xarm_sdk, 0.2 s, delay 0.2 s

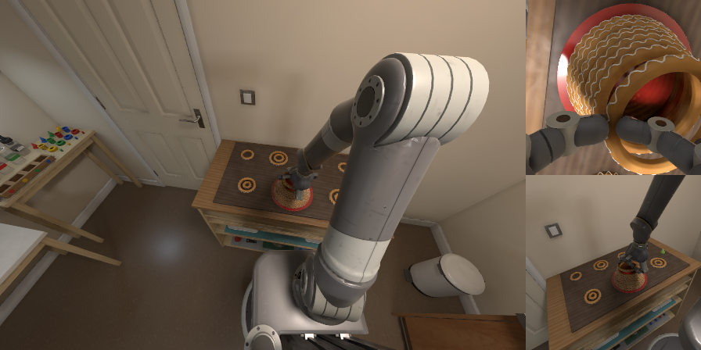R 488 -7 150, 21 0 -98, 98 1 21, 6, tips 0 -16 158, 30 95 176, 0 13 161, -30 95 176. Base. Camera 15 157 872, 61 0 -79, 0 -100 0
arm.set_servo_cartesian([488.2, -7.0, 150.1, 168.0, 0.0, 90.6])
arm.set_gripper_position(31)
arm.move_thumb(0.0, -16.4, 157.7)
arm.move_index(30.3, 95.5, 176.1)
arm.move_middle(0.0, 12.5, 160.8)
arm.move_ring(-30.3, 94.8, 175.6)
base.move(0.0, 0.0, 0.0)

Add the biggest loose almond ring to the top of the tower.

arm.set_servo_cartesian([485.9, -6.0, 137.6, 168.0, -0.1, 90.5])
arm.set_gripper_position(0)
arm.move_thumb(0.0, -8.8, 153.8)
arm.move_index(30.3, 94.4, 176.6)
arm.move_middle(0.0, 0.3, 153.5)
arm.move_ring(-30.3, 95.2, 175.4)
base.move(0.1, 0.0, 0.0)
